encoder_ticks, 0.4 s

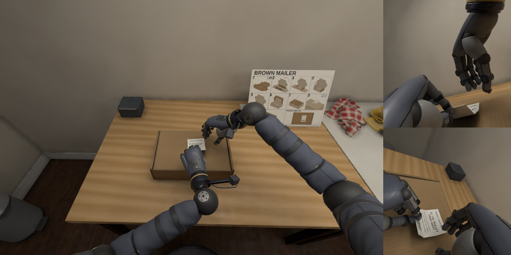R joints 40 31 -44 99 58 -68 -4, 543 -78 939, -3 10 -99, 65 76 5, 31, tips 15 24 124, 21 70 126, 4 70 125, -13 71 122, -27 73 109. L joints 10 4 -60 99 -68 -76 92, 500 -18 917, 73 -1 -68, -64 -35 -68, 0, tips 15 -41 123, 17 -49 125, 6 -45 62, -10 -43 56, -22 -42 51. Torso joints 759. Base. Head 0 48. Camera 129 0 1469, 67 0 -74, 0 -100 0
2505,2404,1550,3179,2709,1279,2001,31,15,24,124,21,70,126,4,70,125,-13,71,122,-27,73,109,2164,2093,1360,3178,1270,1183,3099,0,15,-41,123,17,-49,125,6,-45,62,-10,-43,56,-22,-42,51,759,0,0,2048,2051,2594

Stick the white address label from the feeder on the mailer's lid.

2572,2307,1501,3045,2760,1283,1846,32,15,23,124,21,71,126,4,70,125,-13,70,122,-27,73,109,2159,2103,1335,3136,1235,1181,3166,0,25,-73,105,25,-16,104,6,-45,62,-11,-43,56,-22,-42,51,759,0,0,2048,2051,2594
